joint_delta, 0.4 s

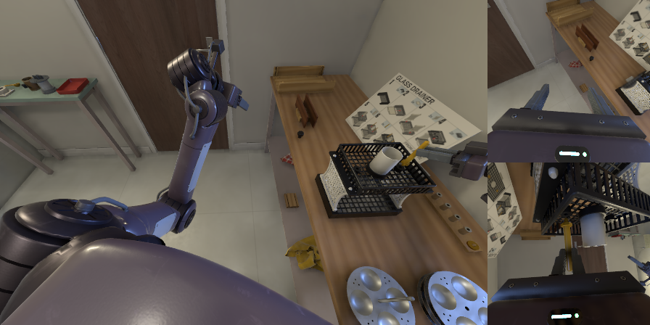R joints 63 50 -43 59 -67 25 36, 681 -273 274, 46 76 -45, -86 52 1, 11. L joints 28 13 -2 123 47 -111 137, 557 286 349, 70 -6 -71, -8 -100 0, 76. Torso joints 780. Base. Head 27 50. Camera 125 33 665, 57 29 -77, 45 -89 0

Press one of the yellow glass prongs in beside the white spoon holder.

R487500500504510497495489 B500500500
